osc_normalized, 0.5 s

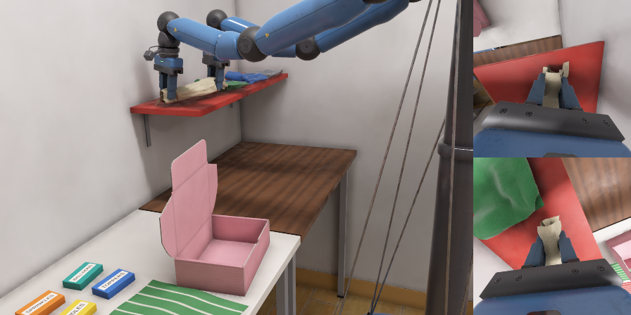R 703 -27 400, 13 -3 -99, -96 25 -13, 29. L 756 178 400, 13 2 -99, 96 -25 12, 29. Base. Camera -203 1314 642, 50 -81 -31, -86 -51 -5

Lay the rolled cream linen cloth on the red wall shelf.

[0.105, -0.026, -0.071, -0.003, 0.024, 0.001, 0.59, 0.104, -0.027, -0.073, 0.004, 0.020, -0.002, 0.59, 0.000, 0.000, 0.000]
